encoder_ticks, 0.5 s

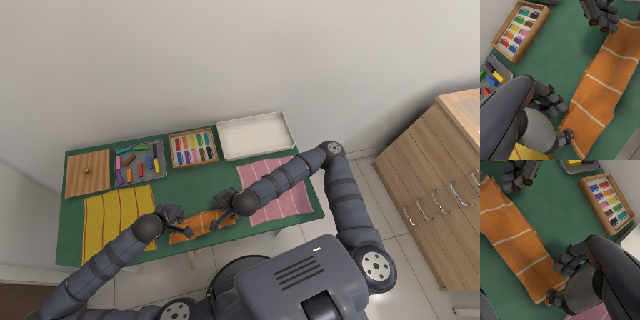R joints 86 15 -89 124 -118 90 -96, 363 49 53, -18 -8 -98, 89 41 -20, 25, tips 15 27 124, 21 67 125, 4 67 125, -13 68 122, -27 70 109. L joints 51 74 -50 142 70 -79 39, 365 230 53, -18 8 -98, -88 42 20, 26, tips 15 -27 124, 21 -67 125, 4 -67 126, -13 -68 122, -28 -70 110. Torso joints 534. Base. Camera 110 106 924, 45 -16 -88, -28 -96 3
3028,2219,1039,3461,701,3067,951,25,15,27,124,21,67,125,4,67,125,-13,68,122,-27,70,109,2632,2889,1474,3660,2842,1151,2487,26,15,-27,124,21,-67,125,4,-67,126,-13,-68,122,-28,-70,110,534,0,0,2048

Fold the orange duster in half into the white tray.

3050,2240,1042,3479,647,3063,962,25,15,26,124,21,67,125,4,67,125,-13,68,122,-27,70,109,2633,2894,1498,3663,2806,1200,2506,26,15,-27,124,21,-68,125,4,-67,126,-13,-68,122,-28,-70,110,534,0,0,2048
